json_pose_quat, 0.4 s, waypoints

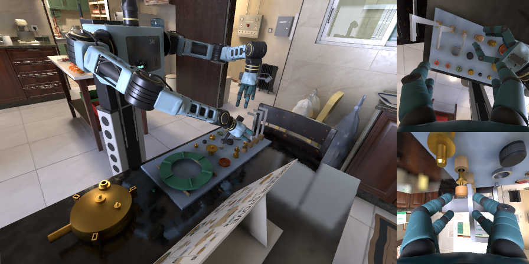R 588 128 870, 44 70 -57, -84 54 1, 35, tips 19 -26 131, 19 26 131, -19 26 131, -19 -26 131. L 537 194 1008, 0 0 -100, 0 -100 0, 112, tips 19 66 131, 19 -66 131, -19 -66 131, -19 66 131. Base. Camera 710 -635 1302, -38 77 -51, 88 47 5
{"right": {"position": [0.588, 0.128, 0.870], "rotation": [0.405, -0.425, 0.777, 0.226], "gripper": 0.035, "thumb": [0.019, -0.026, 0.131], "index": [0.019, 0.026, 0.131], "middle": [-0.019, 0.026, 0.131], "ring": [-0.019, -0.026, 0.131]}, "left": {"position": [0.537, 0.194, 1.008], "rotation": [0.000, -1.000, 0.000, 0.001], "gripper": 0.112, "thumb": [0.019, 0.066, 0.131], "index": [0.019, -0.066, 0.131], "middle": [-0.019, -0.066, 0.131], "ring": [-0.019, 0.066, 0.131]}, "base": [0.000, 0.000, 0.000]}

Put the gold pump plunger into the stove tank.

{"right": {"position": [0.596, 0.136, 0.856], "rotation": [0.406, -0.426, 0.778, 0.221], "gripper": 0.036}, "left": {"position": [0.537, 0.195, 1.008], "rotation": [0.000, -1.000, 0.000, 0.000]}, "base": [0.001, -0.001, 0.001]}
